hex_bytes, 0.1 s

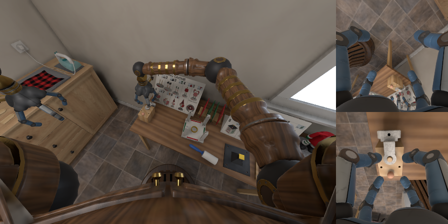R -161 691 546, 0 100 -3, 34 -3 -94, 68, tips 0 -44 179, 44 0 179, 0 44 179, -43 0 179. L -644 527 333, 0 100 0, -89 0 45, 130, tips 0 75 179, 74 0 179, 0 -74 179, -75 0 179. Base. Head 0 57. Camera 869, 0 84 54, 100 0 0

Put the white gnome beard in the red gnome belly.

7F97FA7FF800800800A6F800800800800800800800800800800800800800800800800800800551800800800800800800800800800800800800800800800800800
